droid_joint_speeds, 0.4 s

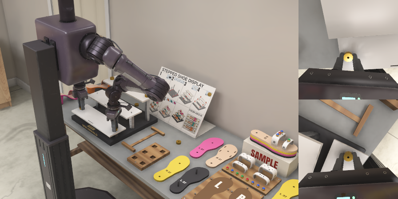R joints 43 43 -98 123 -73 -50 42, 199 -128 78, 0 -1 -100, -84 -54 0, 25. L joints 52 59 -110 128 -55 -46 -40, 194 192 78, 0 1 -100, -15 -99 -1, 25. Torso joints 878. Base. Camera -744 -1402 1106, 60 64 -48, 73 -68 1

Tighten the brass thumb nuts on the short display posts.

[-0.23, 0.04, 0.27, 0.00, -0.10, -0.06, 1.86, 0.87, 0.28, -0.08, -0.31, 0.01, 0.07, 0.06, -1.71, 0.87, -0.003, 0.000, 0.000, 0.000]
